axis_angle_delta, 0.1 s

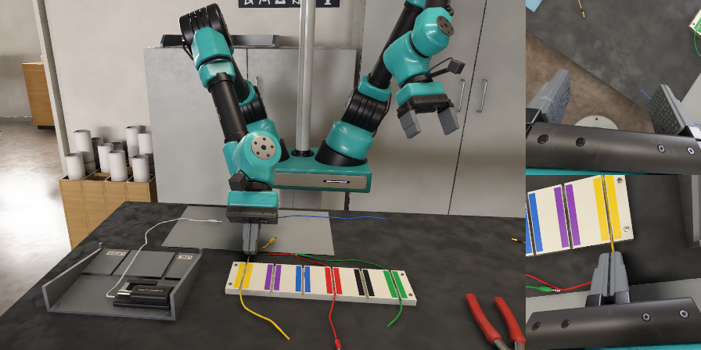R 790 -74 23, 65 2 -76, 3 -100 -1, 0. L 537 294 202, 54 28 -79, 46 -89 0, 94. Camera 1425 28 395, -93 -12 -34, -13 99 0

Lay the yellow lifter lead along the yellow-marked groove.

right gripper: 0.0
left position: 0.0 0.0 0.0
